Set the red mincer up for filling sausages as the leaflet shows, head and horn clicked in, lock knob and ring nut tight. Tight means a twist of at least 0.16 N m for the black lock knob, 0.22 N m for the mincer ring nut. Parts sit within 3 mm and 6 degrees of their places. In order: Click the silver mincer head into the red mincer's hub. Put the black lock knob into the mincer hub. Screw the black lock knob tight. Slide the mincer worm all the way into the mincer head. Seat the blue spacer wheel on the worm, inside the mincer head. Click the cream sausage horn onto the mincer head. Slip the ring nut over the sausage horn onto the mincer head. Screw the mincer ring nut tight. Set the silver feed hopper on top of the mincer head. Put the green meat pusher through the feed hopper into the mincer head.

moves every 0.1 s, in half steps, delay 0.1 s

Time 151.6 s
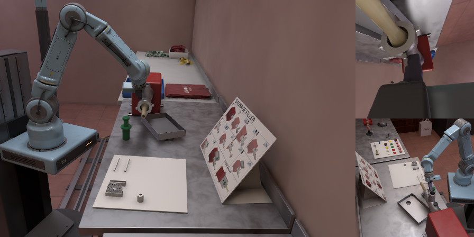C523 R463616585498584555400500496000e403523543

R565510503
R560522503
R545538501
R530554502
R515566501
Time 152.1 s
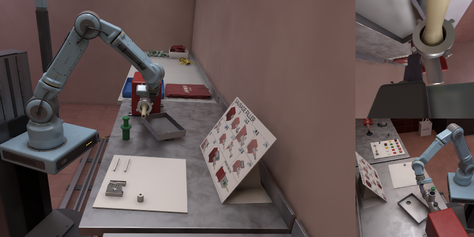C523 R478622586498584555400500496000e417531544

R503554501
R503484501
R503414501
R466398499
R421426498
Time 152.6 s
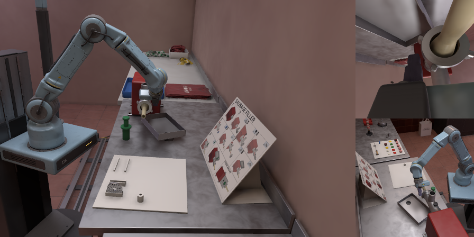C523 R479618586498584555400500497000e411528544

R387466497
R376506496
R412548497
R459566497
R504532499
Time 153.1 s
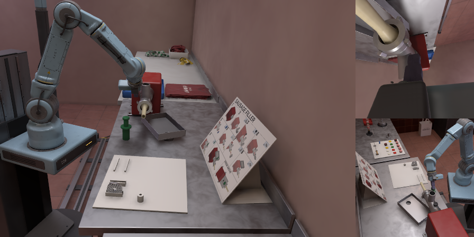C523 R453618586498584555400500496000e397521542

R530484500
R547470503
R558480503
R563492504
R562498502
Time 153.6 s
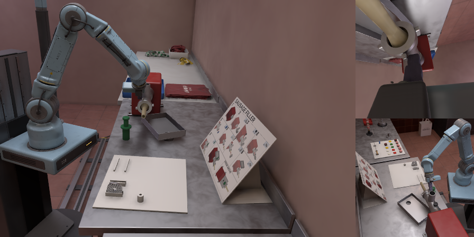C523 R461616586498584555400500496000e400522543

R562510502
R560522503
R546540503
R530554502
R515562501
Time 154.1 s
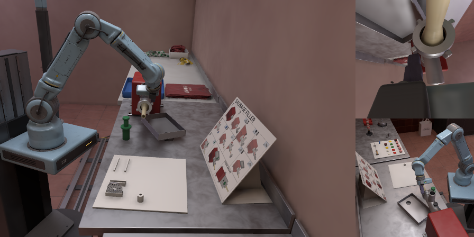C523 R478622587498584555400500496000e417531544

R502560499
R497540499
R500516500
hold
hold
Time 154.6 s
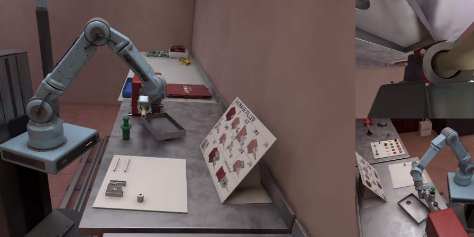C523 R479632587498583555400500496000e421535544

hold
R504446501
R503398503498498501500
R464394500
R423426497500500500500
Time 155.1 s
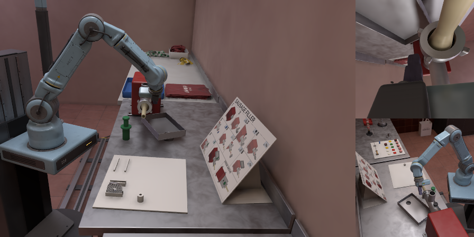C523 R478619587498584554400500496000e416531545

R388468494
R378506496
R414546496
R459566497
R504534499
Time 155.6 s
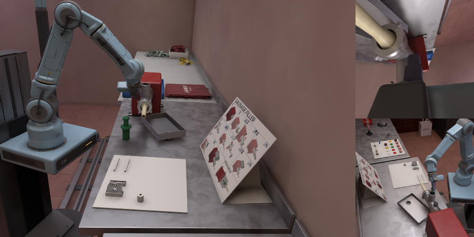C523 R453620586498584554400500496000e397521543

R530486502
R545468501
R556478502
R563490504
R563500504
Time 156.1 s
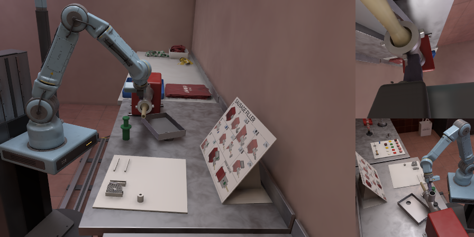C523 R463616586497584554400500496000e401523543

R563510504
R560524503
R547542503
R530556502
R513564502
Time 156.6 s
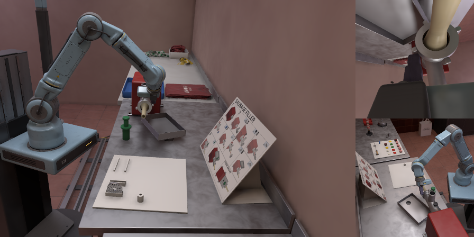C523 R478623587497584554400500496000e414530544

R504554499
R504484501
R501412504
R463396502
R421426498
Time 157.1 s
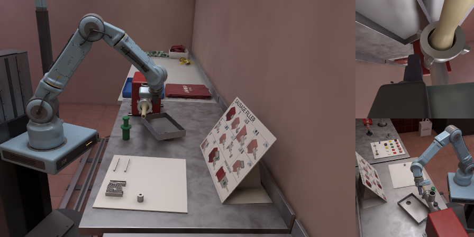C523 R478619587498584555400500496000e416531545

R388466494
R378506496
R412548497
R457566498
R504530499
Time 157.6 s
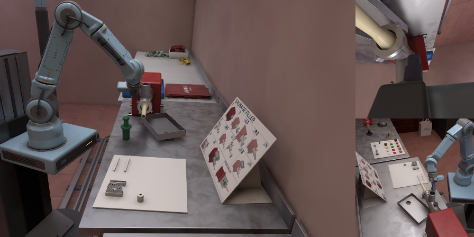C523 R453619586498584554400500496000e395520543

R530484500
R547468501
R558480501
R563492504
R563498504
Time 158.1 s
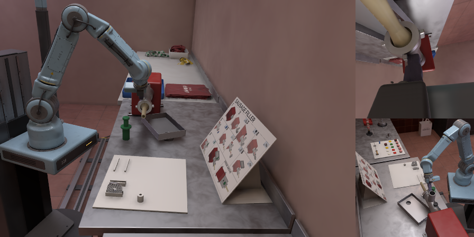C523 R463616587497584554400500496000e401523543

R563510504
R560524503
R545542501
R530554502
R515560501
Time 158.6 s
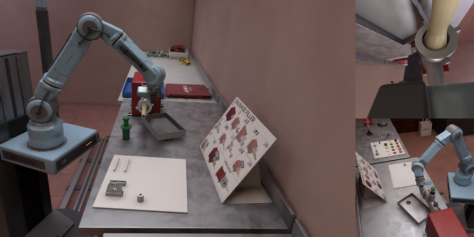C523 R478624587497584554400500496000e417531545

R504560499
R497540499
R498518501
hold
hold
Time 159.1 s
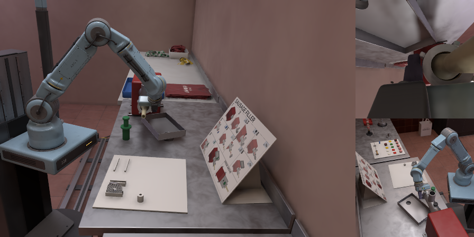C523 R479633587498584555400500496000e422535545

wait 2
R507444502
R504392505
R465390502
R423426497
R388468494
